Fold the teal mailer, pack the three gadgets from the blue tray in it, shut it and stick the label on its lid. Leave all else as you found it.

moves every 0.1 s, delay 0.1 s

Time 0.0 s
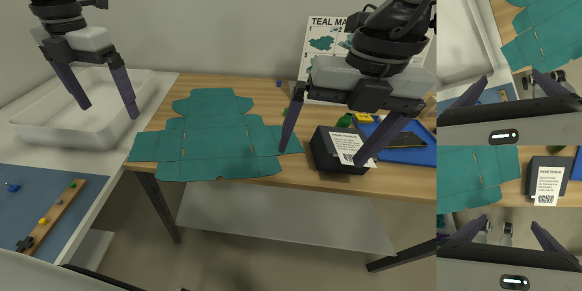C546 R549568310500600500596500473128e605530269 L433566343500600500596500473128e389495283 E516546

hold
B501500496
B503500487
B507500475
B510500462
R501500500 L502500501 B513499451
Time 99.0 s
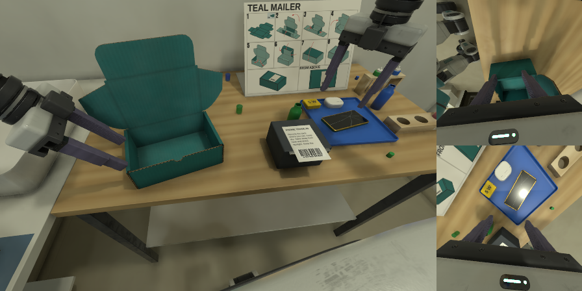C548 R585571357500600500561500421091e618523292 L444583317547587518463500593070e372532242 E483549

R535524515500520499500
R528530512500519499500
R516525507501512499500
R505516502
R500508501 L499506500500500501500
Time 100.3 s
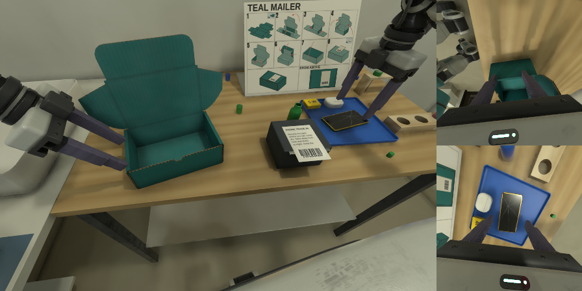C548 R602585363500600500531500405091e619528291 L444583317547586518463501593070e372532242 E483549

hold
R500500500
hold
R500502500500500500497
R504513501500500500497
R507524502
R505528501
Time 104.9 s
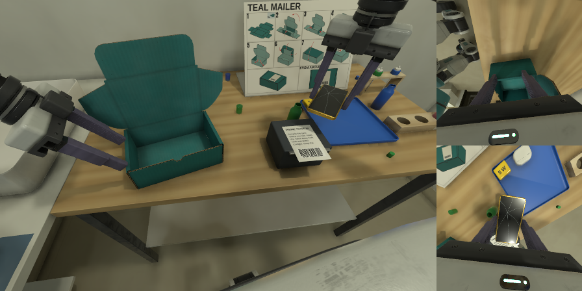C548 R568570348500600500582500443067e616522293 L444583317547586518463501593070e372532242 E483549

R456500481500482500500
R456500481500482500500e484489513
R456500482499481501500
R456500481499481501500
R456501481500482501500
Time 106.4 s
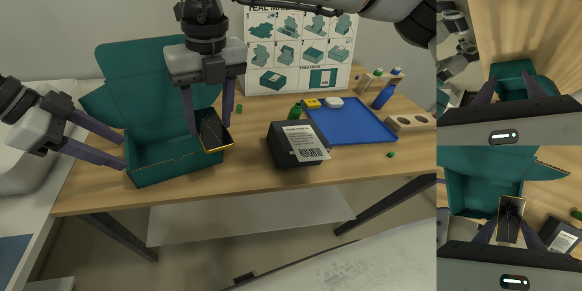C548 R492572326500600499593500536067e568512317 L444583317547586518463501593070e372532242 E483549

R453506497
R459516497
R467525497e470508499
R482518499
R495506500
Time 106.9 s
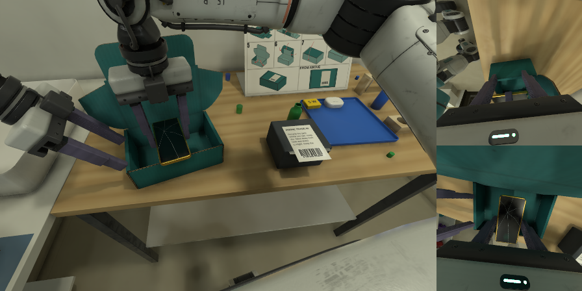C549 R470580324500600499593500536067e546515318 L444583317547586518463501593070e372532241 E483549

hold
R501500501500500500500
R500500501500502500500
R501499500500515499500
R502497500500528499500
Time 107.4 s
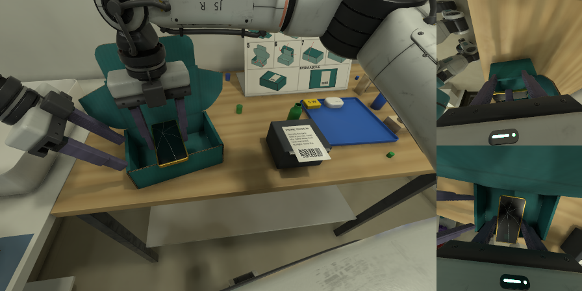C548 R470581324499600500595501531067e545515318 L444583317547586518463501593070e372532242 E483549

R502497499500532500500
R502497499500533500500
R502497500500534500500
R501498500499534500500
R500499500499533500500
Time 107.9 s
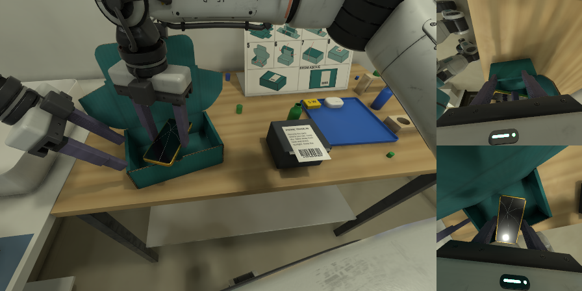C548 R471579324500600500595500469067e546512317 L444583317547586518463501593070e372532242 E483549

R499499500500533500500e499491497
R498500501500533500500
R498500502500533500500
R498501503500534500500
R498502503500532500500
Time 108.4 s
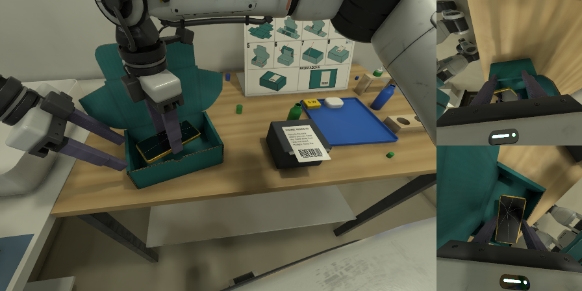C548 R470579324500600500557500418067e545509316 L444583317547586518463501593070e372532241 E483549

R498506502500519500500
R499511501
R499522501
R499531502500500500500
R499533501
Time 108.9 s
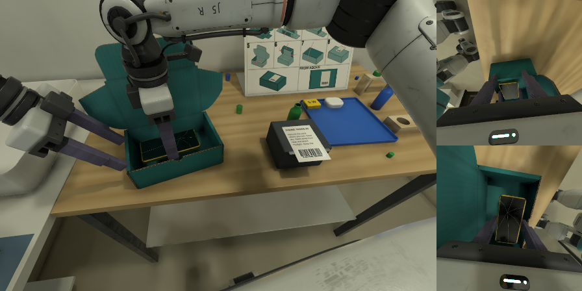C548 R469587325499600500536500407067e544511316 L444583317547586518463501593070e372532242 E483549

R500529501
R500522501e497506501
R500514500500500500514e497503500
R500506500500500500507
R500502500
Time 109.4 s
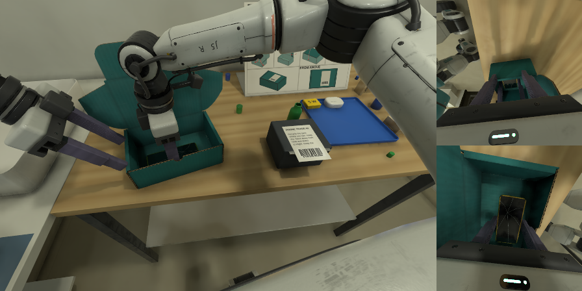C548 R469599325500600500536500407067e543516318 L444583317547586518463501593070e372532242 E483549

hold
hold
hold
hold
hold
R500486500
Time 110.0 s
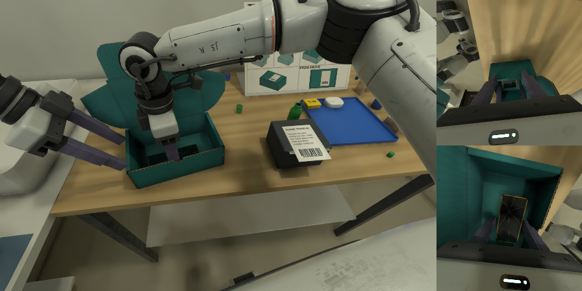C548 R469599325500600500536500407074e543517318 L444583317547586518463501593070e372532242 E483549

R501470499
R500460499
R501457500500500500497
R509460504
R519468508
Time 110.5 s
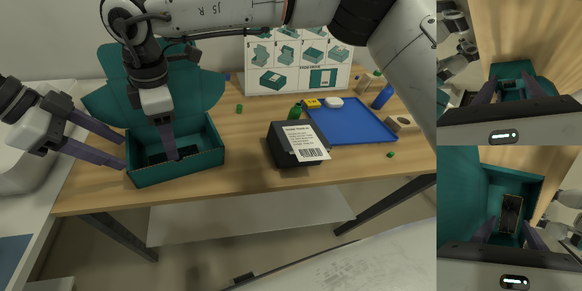C548 R470583325499600500536500407074e544509316 L444583317547586518463501593070e372532242 E483549

R531481513
R540492517500499499500
R543496519500493499500e536498500
R544496519501487498500
R544496519502484498500
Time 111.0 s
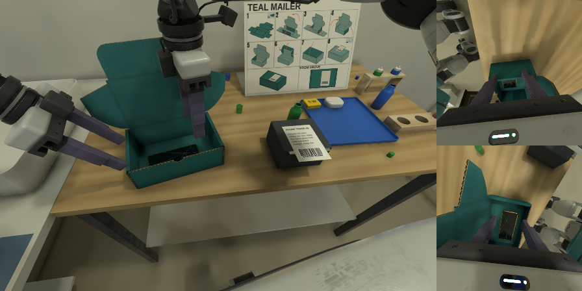C549 R487573332499600500540501408071e561505315 L444583317547586518463501593070e372532242 E483549

R543497519502484498500
R543497518502484498500
R543497519502484498500
R543497521502484498500
R541498523502484498500e528504491
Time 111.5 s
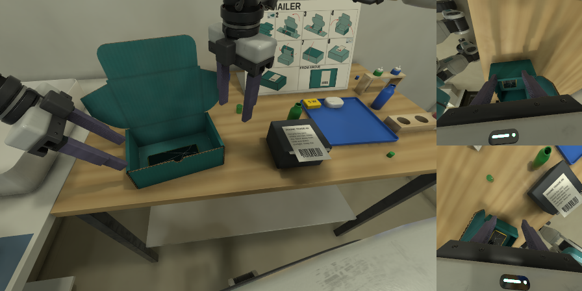C548 R512570342501600505566503425071e581508313 L444583317547586518463501593070e372532242 E483549

R540500525502484498500
R540500526502484498500
R540501527502484498500
R539501527503484499500
R539501527503484499500
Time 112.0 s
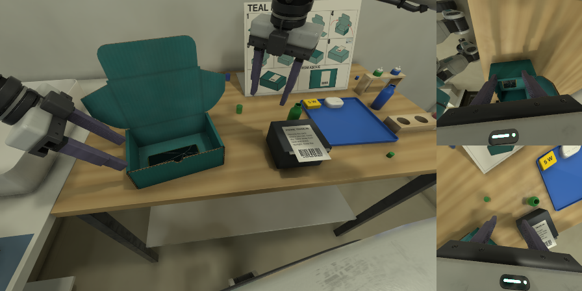C548 R535570356502600509586503450071e595513308 L444583317547586518463501593070e372532242 E483549

R539501527502484498500
R539500527502484498500e511503493
R539500527503484498500
R539500527503484498500
R539502527503484498500
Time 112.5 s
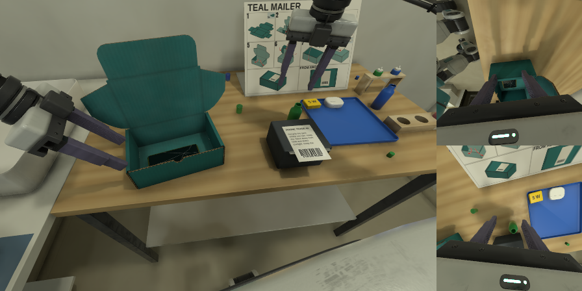C548 R557570371500599514598503479071e603516304 L444583317547586518463501593070e372532242 E483549

R538508525503484498500
R537515522503484498500
R535524518502484498500
R529529514502486499500
R517525507502491499500
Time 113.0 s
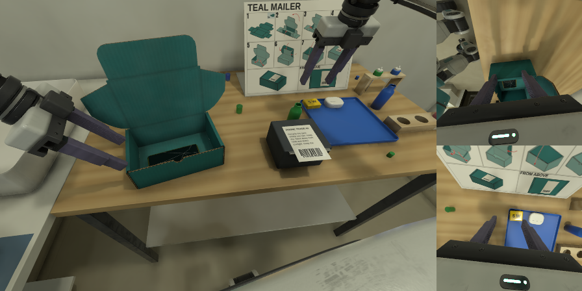C548 R578577383498598517600501510071e607522303 L444583317547586518463501593070e372532242 E483549

R505517502
R500508501
R500503501
hold
R499501500
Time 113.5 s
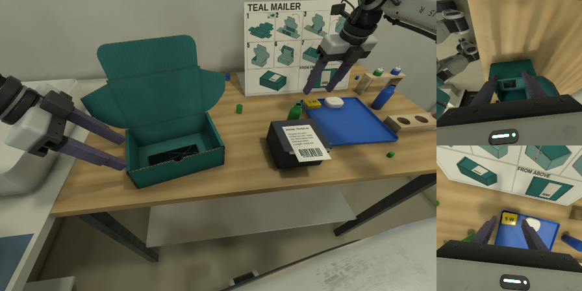C548 R583585385497598519598500518071e609525302 L444583317547586518463501593070e372532242 E483549

hold
hold
R502506500500501500491
R503513500
R502521500e502503499
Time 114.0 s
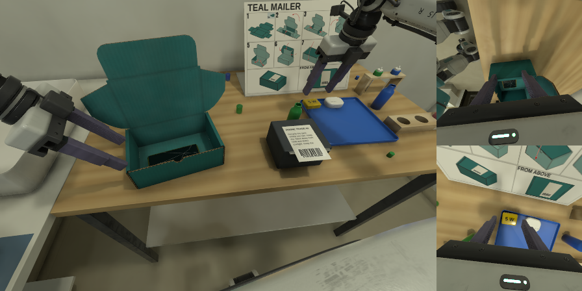C548 R583586385497598519599500517071e609525302 L444583317547586518463501593070e372532242 E483549

R500524500
R499518500
R500511500
R500505500
R500502500500500500460
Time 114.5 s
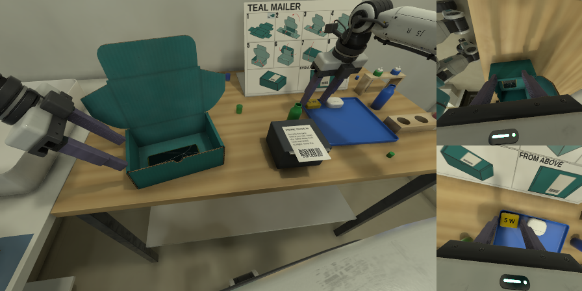C548 R583596385497598519599500517062e610528302 L444583317547586518463501593070e372532242 E483549

R500502500500500500460
R500502501500500500460
hold
R500500500500500500460
R500500500500500500490
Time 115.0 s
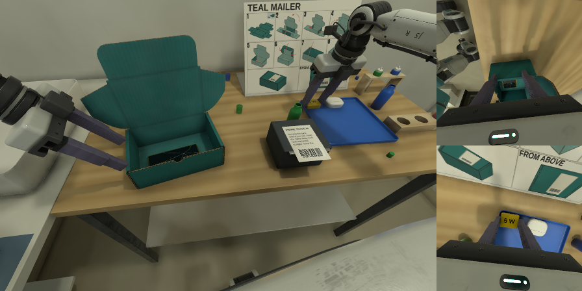C548 R583596385497598519599500517051e610528302 L444583317547586518463501593070e372532242 E483549

R500500500500500500490
R500500500500500500490
hold
R500500501
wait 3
R500479500
R499457500
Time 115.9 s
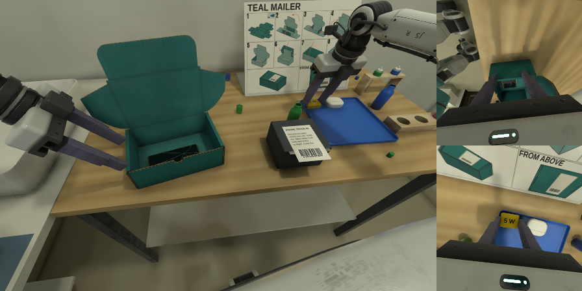C548 R583596385497598519599500517051e610528302 L444583317547586518463501593070e372532242 E483549

R497448499
R492452497499499500500
R479463492499498500500
R466477485500497499500
R458489481500497499500e497491500
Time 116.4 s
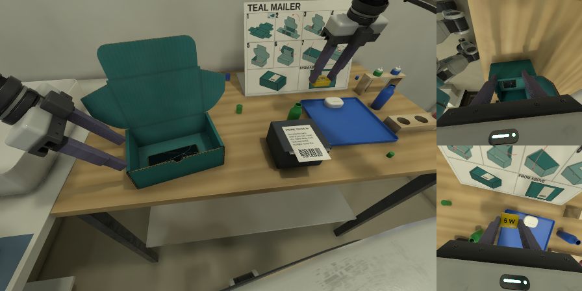C548 R579572383496598519598500518051e608521302 L444583317547586518463501593070e372532242 E483549

R455497480499497501500e495492502
R454501480499497501500
R454502480
R453501479499498501500
R454501479499497501500
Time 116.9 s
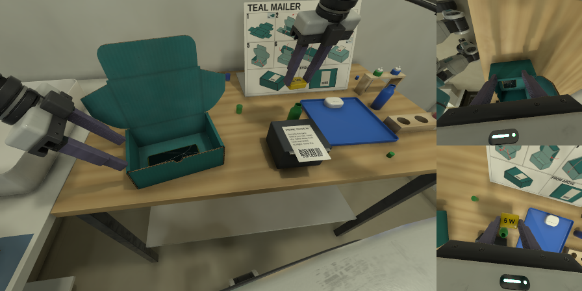C548 R554569372497598519597499523051e605517303 L444583317547586518463501593070e372532242 E483549

R454501479500497500500
R454501479500497500500e481490509
R454501480499497501500
R454501480499497501500
R453502480500497500500
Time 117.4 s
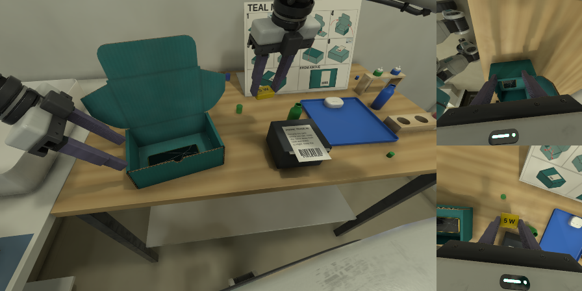C548 R528570360495598518596499528051e595513309 L444583317547586518463501593070e372532242 E483549

R453502481500497500500
R453502482500498501500
R453503484500498501500e466492508
R453504484500497500500
R453503484500497500500
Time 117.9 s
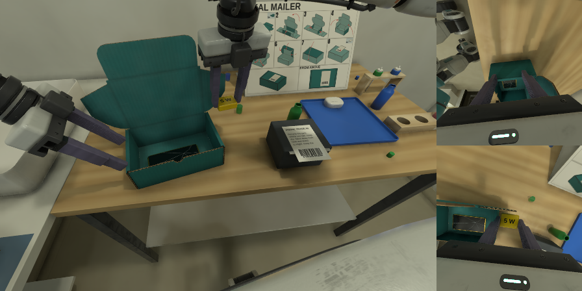C548 R502571350494598518595499533051e577510315 L444583317547586518463501593070e372532242 E483549

R453504484
R452504484500499501500
R452503484
R453505485
R455512487
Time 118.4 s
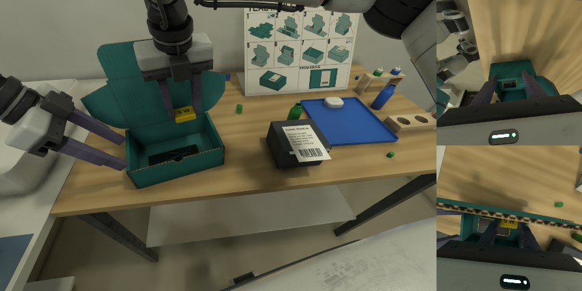C548 R475573341494598518594499535051e553509317 L444583317547586518463501593070e372532242 E483549

R459517490
R476512495
R492504499
R500500501
hold
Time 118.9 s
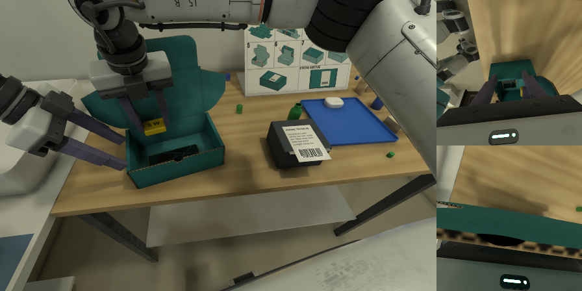C548 R459578336494598518594499535051e537512315 L444583317547586518463501593070e372532242 E483549

hold
hold
hold
R500499501
hold
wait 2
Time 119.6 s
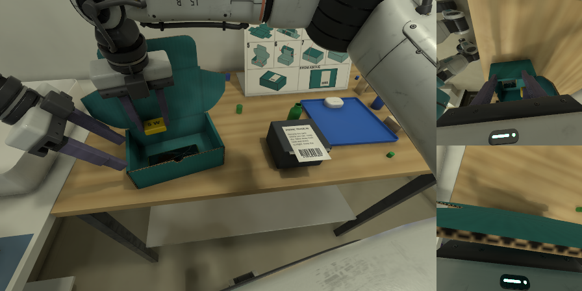C548 R459578336493598518593500536051e538512315 L444583317547586518463501593070e372532242 E483549

R501518501500502500500e500505502
R502535502500503500500e500512504
R502538501e500516505
R501531501e500514504
R500522500
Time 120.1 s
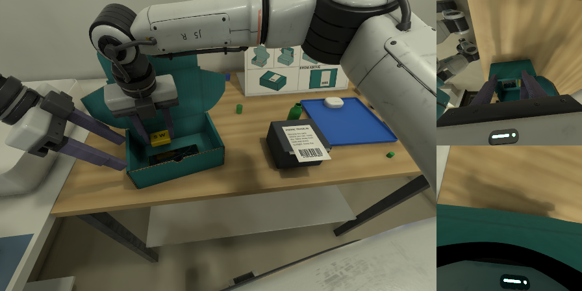C549 R460591337494598518594500533051e538516316 L444583317547586518463501593070e372532242 E483549

R500514499
R502507495
R503502491500500500514
R502500493500500500507
hold
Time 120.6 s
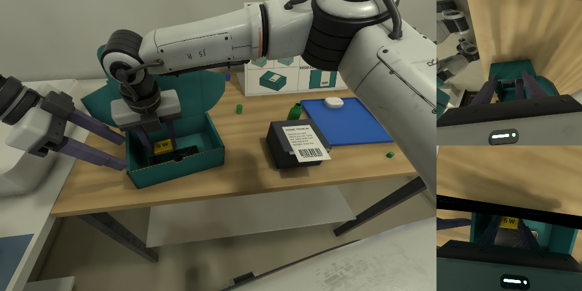C548 R461597334494598518594500533051e538519317 L444583317547586518463501593070e372532242 E483549

hold
hold
hold
hold
hold
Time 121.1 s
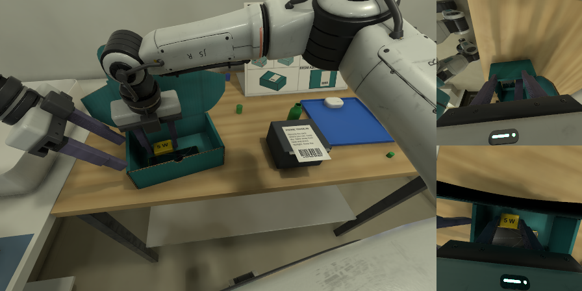C548 R461597334494598518594500533058e539519317 L444583317547586518463501593070e372532242 E483549

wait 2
R500486499
R500471498
R501466497
R503466497500500500526
R510467496
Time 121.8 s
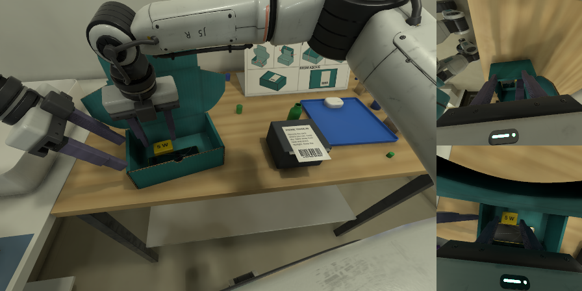C548 R461586333494598518594500533058e540514316 L444583317547586518463501593070e372532242 E483549

R518471496
R529482502
R538492508499501499500
R542497509499506500500e538495501
R541498509499513501500
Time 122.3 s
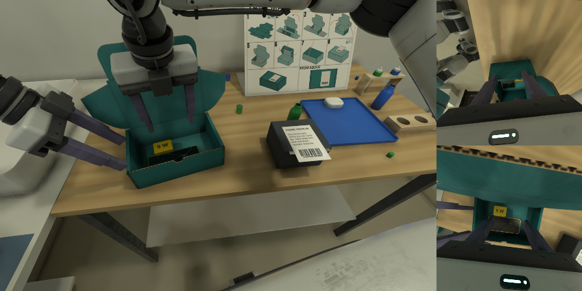C548 R474574333494598518595500533084e553508316 L444583317547586518463501593070e372532242 E483549

R541497510499521501500
R542497510499527502500
R542497509499530502500
R542498510499530502500
R542497510499530502500
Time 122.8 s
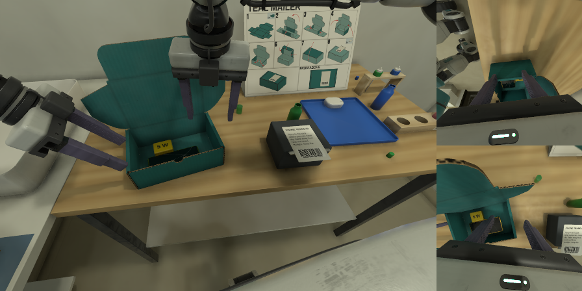C548 R497572338497598519600504491084e573506314 L444583317547586518463501593070e372532242 E483549

R542497510499530502500e529497489
R541498511499530502500
R540498514499530502500
R539499517499530502500
R538500519500530502500
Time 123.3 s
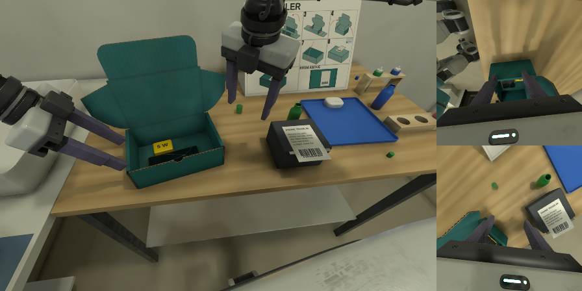C548 R520570344503598517578509437084e589507309 L444583317547586518463501593070e372532242 E483549

R537500521500530502500
R538500521500530502500
R538501521500530502500e514503492
R537501521499529503500e511503494
R537500522499529503500e510504495
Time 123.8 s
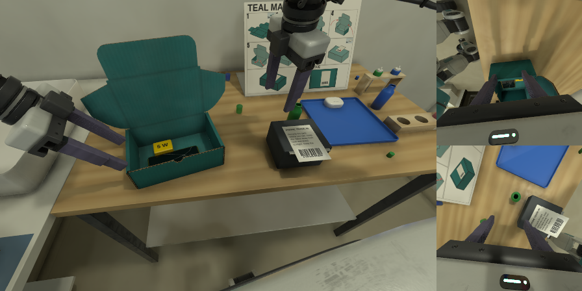C548 R542570355507599513529511405084e599510305 L444583317547586518463501593070e372532242 E483549

R538501522500530502500
R537500521500530502500
R537500521500530502500
R538501521500530502500
R538501521500530502500
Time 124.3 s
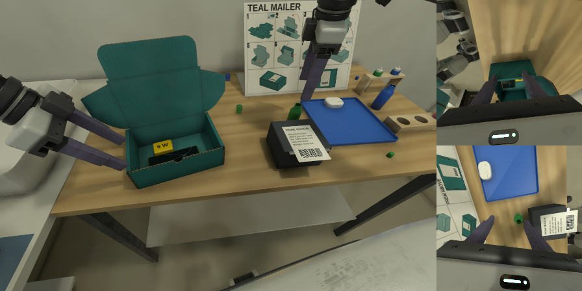C548 R563570367507599507471509405084e603512303 L444583317547586518463501593070e372532242 E483549

R537501521500529502500
R537500521500529502500
R537500521500530502500
R537502521500530502500
R536509520500529502500
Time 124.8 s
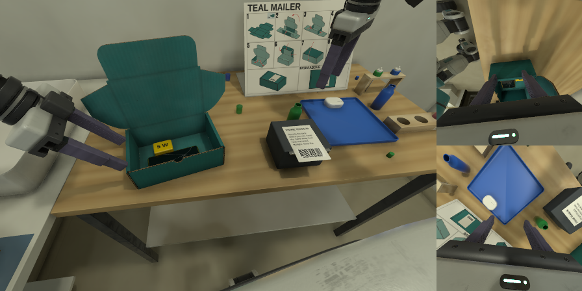C548 R584570378505600502423505437084e601515305 L444583317547586518463501593070e372532242 E483549

R534516518500529502500
R531524515500530502500
R526528512501528501500
R515524507501517500500
R505516504
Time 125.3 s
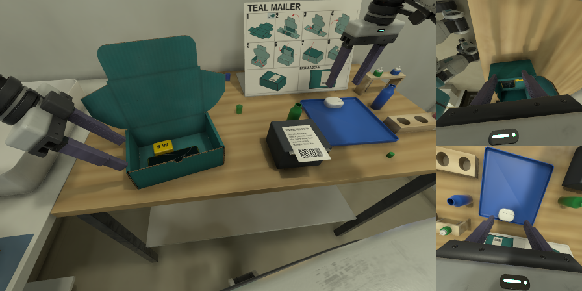C549 R602580386500600500401500489084e592522312 L444583317547586518463501593070e372532242 E483549

R501508502
R500504501
hold
hold
hold
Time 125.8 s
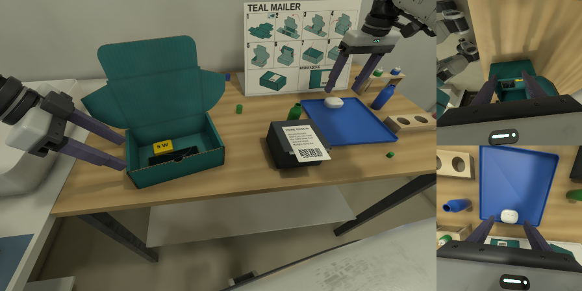C548 R604585387500600500400500493084e592524313 L444583317547586518463501593070e372532242 E483549

R500510499500501500500
R501520498
R501525499500501500500
R500525500
R500519501
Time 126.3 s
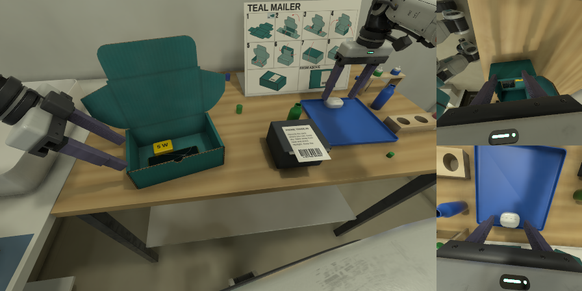C548 R604594386501600500400501495084e596526312 L444583317547586518463501593070e372532242 E483549

R501511501
R500505500
R500502500
hold
hold
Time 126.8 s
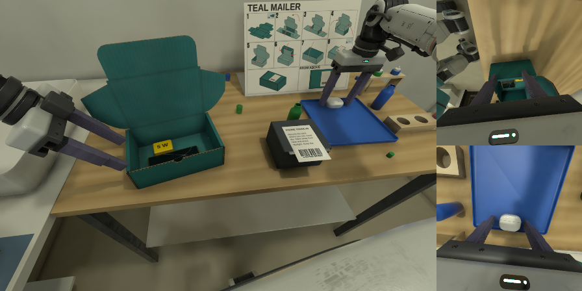C548 R604598386501600500400501495084e596529312 L444583317547586518463501593070e372532242 E483549

R499501500499500500460
R500501500499500500460
R500501500500500500460
hold
R500501501500500500460
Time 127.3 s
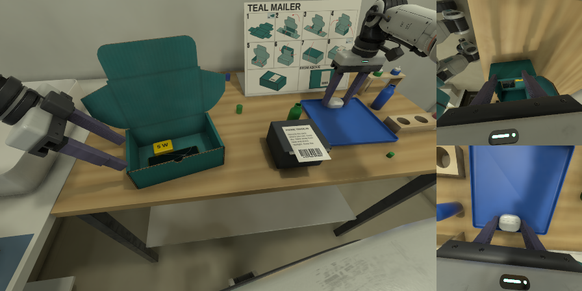C548 R604598386500600500400500495059e596529312 L444583317547586518463501593070e372532242 E483549

R500501501500500500490
R500501500500500500490
R500501500500500500490
hold
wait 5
R500482500
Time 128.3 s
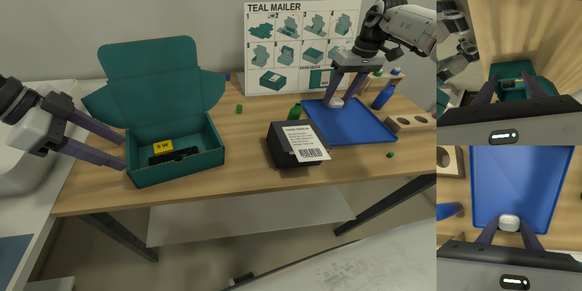C548 R604598386500600500400500495059e596529312 L444583317547586518463501593070e372532242 E483549

R500464500500499500500
R499456501500495500500
R497458500500489499500
R491461497500478498500
R485465494500468498500e503477494
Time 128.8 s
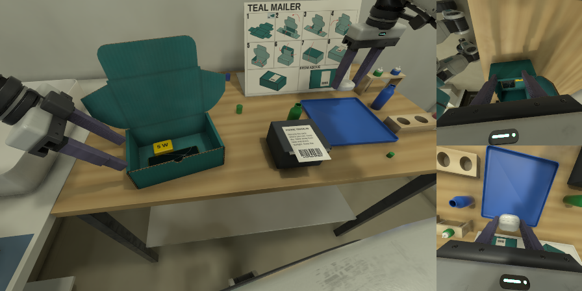C549 R603579386501600501402501482059e593522312 L444583317547586518463501593070e372532242 E483549

R476476490500465498500
R467488487500465498500
R463496485499465498500
R461499484499464498500
R460501484499463499500
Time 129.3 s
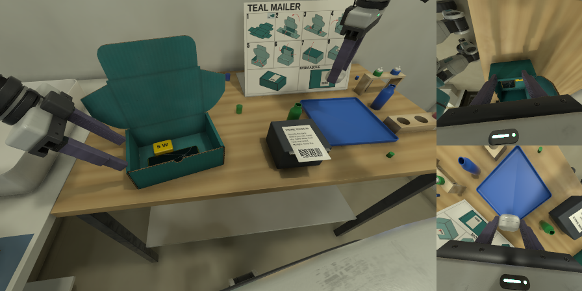C548 R587569380505600503436506424059e600514306 L444583317547586518463501593070e372532242 E483549

R460501484499463499500
R460501485500464499500
R460501485500464499500
R460501484500463498500
R461501484500463498500e495495502
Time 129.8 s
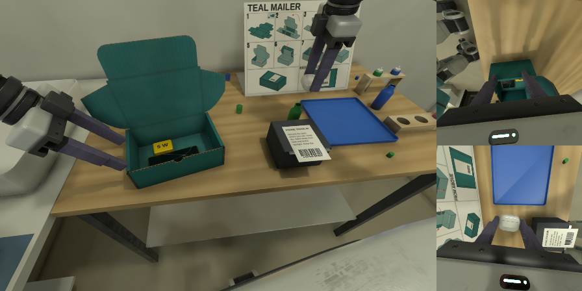C548 R565570371506600508502507400059e602513304 L444583317547586518463501593070e372532242 E483549

R461501484499464498500
R461500485499464498500
R460501485500463498500
R461501484500463499500
R461501484500464499500
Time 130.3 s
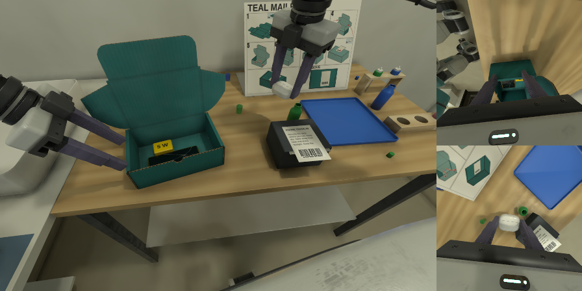C548 R543570362504599511568506427059e598511306 L444583317547586518463501593070e372532242 E483549

R461501485500464498500e484495507
R460501485500463498500e481494508
R460501485500463498500e481496508
R461502485500464498500
R461502486500465498500
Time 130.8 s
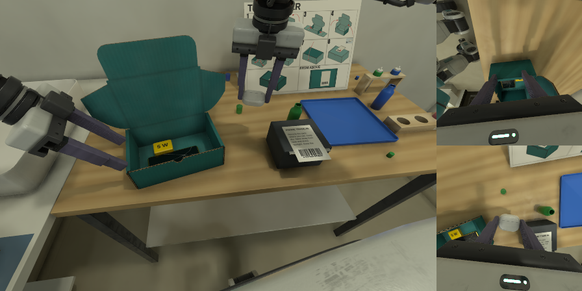C548 R521570353499599513599502489059e589509310 L444583317547586518463501593070e372532242 E483549

R460503487500469498500
R459504488500476499500
R459504488500486500500
R460504488e468496505
R460505489e466496504
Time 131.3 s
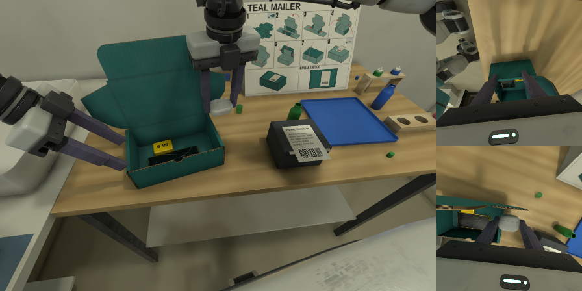C548 R498572346497599512594499533059e574509315 L444583317547586518463501593070e372532242 E483549

R460507489e466498503
R464515492
R469522495
R481517498
hold
